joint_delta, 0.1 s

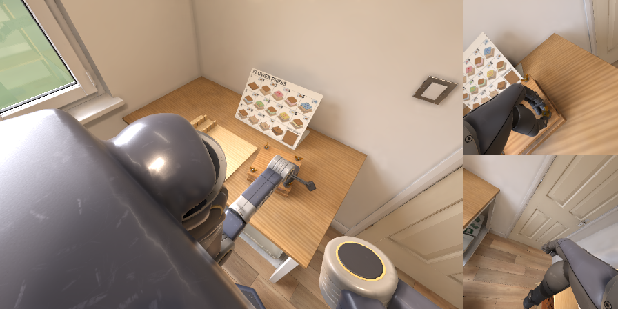R joints -46 68 81 127 -41 -98 -67, 420 -257 1135, 0 0 -100, 100 0 0, 96, tips 15 -12 123, 21 106 124, 4 106 125, -13 107 122, -28 104 102. L joints 6 8 8 87 -4 -58 6, 501 307 886, -1 -1 -100, -94 -33 1, 9, tips 15 -35 124, 23 -61 126, 7 -58 124, -10 -40 62, -21 -40 56. Torso joints 731. Base. Head 58 50. Camera 73 66 1587, 34 54 -77, 85 -53 0

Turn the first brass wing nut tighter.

R500500500499500501501500t500500500 L562522512477683477179491t500496499i499504499m500500500r500500497l500500498 B500500500
